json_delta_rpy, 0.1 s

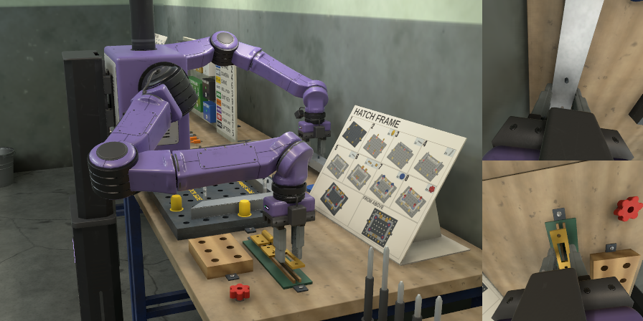R 249 -524 868, 0 0 -100, -100 -7 0, 27. L 605 140 862, 0 0 -100, -100 -1 0, 40. Base. Camera -169 -1551 1384, 29 92 -27, 95 -30 -1

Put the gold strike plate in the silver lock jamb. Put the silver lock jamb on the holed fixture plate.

{"right": {"position": {"x": 5.8, "y": 6.1, "z": 16.4}, "rotation": {"roll": 0.0, "pitch": 0.0, "yaw": 8.9}, "grip": 0.19}, "left": {"position": {"x": -22.4, "y": -0.9, "z": 21.6}, "rotation": {"roll": 0.0, "pitch": 0.0, "yaw": -8.8}, "grip": 0.32}}
